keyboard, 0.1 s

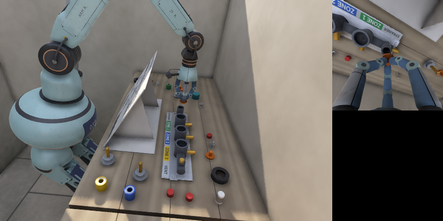R 115 409 777, 0 100 1, 11 -1 99, 7, tips 0 -10 146, 11 7 146, -10 6 146. Base. Camera 521, 4 53 85, 100 -8 0

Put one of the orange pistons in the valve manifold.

> a3 f3 s18 x7
